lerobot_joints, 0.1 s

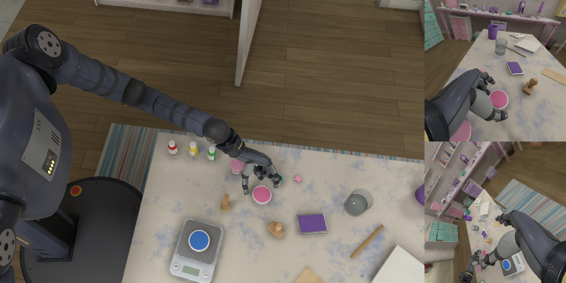R joints 0 51 43 135 -104 85 -74, 436 -340 373, 54 79 -31, 66 -62 -43, 96, tips 15 -12 123, 21 106 124, 4 106 125, -13 107 122, -28 104 102. L joints 30 17 -38 86 25 -48 63, 630 29 42, 14 -64 -76, -98 -21 0, 51, tips 15 -1 125, 15 -91 126, 6 -44 74, -10 -40 66, -21 -39 60. Torso joints 539. Camera 473 -380 1038, 1 50 -87, 100 -2 0
{"right_j1.pos": -0.3, "right_j2.pos": 51.1, "right_j3.pos": 42.9, "right_j4.pos": 135.3, "right_j5.pos": -104.2, "right_j6.pos": 85.1, "right_j7.pos": -74.4, "right_grip.pos": 100, "right_thumb_x.pos": 14.9, "right_thumb_y.pos": -12.0, "right_thumb_z.pos": 123.1, "right_index_x.pos": 21.1, "right_index_y.pos": 105.6, "right_index_z.pos": 124.2, "right_middle_x.pos": 3.9, "right_middle_y.pos": 106.3, "right_middle_z.pos": 125.3, "right_ring_x.pos": -12.6, "right_ring_y.pos": 106.7, "right_ring_z.pos": 121.6, "right_little_x.pos": -28.2, "right_little_y.pos": 104.3, "right_little_z.pos": 102.2, "left_j1.pos": 29.5, "left_j2.pos": 17.4, "left_j3.pos": -37.8, "left_j4.pos": 86.5, "left_j5.pos": 24.5, "left_j6.pos": -47.6, "left_j7.pos": 63.4, "left_grip.pos": 53, "left_thumb_x.pos": 15.2, "left_thumb_y.pos": -1.4, "left_thumb_z.pos": 124.5, "left_index_x.pos": 15.3, "left_index_y.pos": -91.5, "left_index_z.pos": 125.7, "left_middle_x.pos": 6.2, "left_middle_y.pos": -43.7, "left_middle_z.pos": 74.5, "left_ring_x.pos": -9.8, "left_ring_y.pos": -40.0, "left_ring_z.pos": 66.3, "left_little_x.pos": -21.1, "left_little_y.pos": -38.8, "left_little_z.pos": 60.0, "t1.pos": 539.3}

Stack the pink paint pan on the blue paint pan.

{"right_j1.pos": -0.3, "right_j2.pos": 51.1, "right_j3.pos": 42.9, "right_j4.pos": 135.4, "right_j5.pos": -104.1, "right_j6.pos": 85.1, "right_j7.pos": -74.4, "right_grip.pos": 100, "right_thumb_x.pos": 14.9, "right_thumb_y.pos": -12.0, "right_thumb_z.pos": 123.1, "right_index_x.pos": 21.1, "right_index_y.pos": 105.6, "right_index_z.pos": 124.3, "right_middle_x.pos": 3.9, "right_middle_y.pos": 106.3, "right_middle_z.pos": 125.3, "right_ring_x.pos": -12.6, "right_ring_y.pos": 106.7, "right_ring_z.pos": 121.6, "right_little_x.pos": -28.2, "right_little_y.pos": 104.3, "right_little_z.pos": 102.2, "left_j1.pos": 29.3, "left_j2.pos": 15.8, "left_j3.pos": -38.4, "left_j4.pos": 82.7, "left_j5.pos": 23.6, "left_j6.pos": -44.7, "left_j7.pos": 62.7, "left_grip.pos": 47, "left_thumb_x.pos": 15.2, "left_thumb_y.pos": -5.4, "left_thumb_z.pos": 124.5, "left_index_x.pos": 15.3, "left_index_y.pos": -88.6, "left_index_z.pos": 125.7, "left_middle_x.pos": 6.1, "left_middle_y.pos": -43.9, "left_middle_z.pos": 74.3, "left_ring_x.pos": -9.8, "left_ring_y.pos": -40.0, "left_ring_z.pos": 66.4, "left_little_x.pos": -20.6, "left_little_y.pos": -38.9, "left_little_z.pos": 60.1, "t1.pos": 539.3}
